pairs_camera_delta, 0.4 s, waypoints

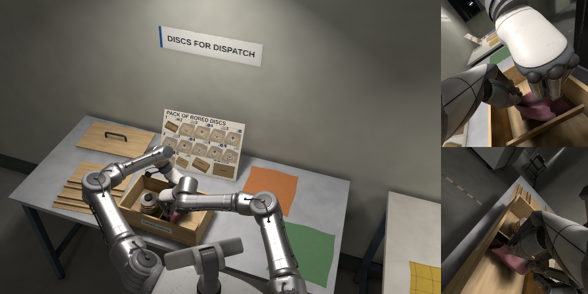R -224 279 1777, 6 66 75, -93 -24 28, 0, tips 17 39 135, 24 54 135, 7 55 137, -11 51 132. L -186 234 1827, -2 82 58, -93 -23 30, 0, tips 18 -48 134, 28 -58 137, 6 -60 132, -11 -54 131. Base. Camera 1539, 2 -73 -68

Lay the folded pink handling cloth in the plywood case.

R: position x=+36 y=+40 z=+16 rotation rx=-1.8 ry=+3.2 rz=-3.5 thumb thumb_x=+4 thumb_y=+33 thumb_z=-14 index index_x=-3 index_y=-15 index_z=-7 middle middle_x=-2 middle_y=-12 middle_z=-7 ring ring_x=+0 ring_y=+0 ring_z=+0 | L: position x=+35 y=+40 z=+15 rotation rx=-1.5 ry=+2.8 rz=-3.7 thumb thumb_x=+3 thumb_y=-27 thumb_z=-13 index index_x=-7 index_y=+21 index_z=-9 middle middle_x=+0 middle_y=+1 middle_z=-1 | base forward=+0 left=+0 turn_left=+0.0
